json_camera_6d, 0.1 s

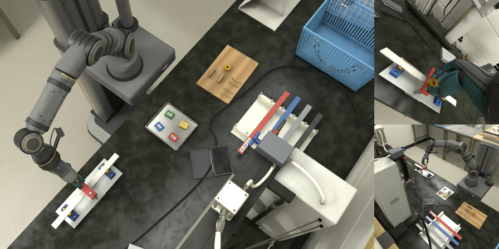R -352 172 1164, 0 35 94, 72 65 -24, 21, tips 13 22 105, 20 55 106, 5 56 105. Base. Camera 1222, 0 -37 -93
{"arm": {"position": [-0.352, 0.172, 1.164], "rotation": [0.696, -0.673, 0.250, 0.718, 0.652, -0.244], "gripper": 0.021, "thumb": [0.013, 0.022, 0.105], "index": [0.020, 0.055, 0.106], "middle": [0.005, 0.056, 0.105]}, "base": [0.000, 0.000, 0.000]}

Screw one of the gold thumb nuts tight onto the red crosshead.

{"arm": {"position": [-0.358, 0.177, 1.164], "rotation": [0.692, -0.674, 0.259, 0.722, 0.644, -0.255], "gripper": 0.006, "thumb": [0.014, 0.028, 0.104], "index": [0.020, 0.052, 0.105], "middle": [0.005, 0.053, 0.104]}, "base": [0.000, 0.000, 0.000]}
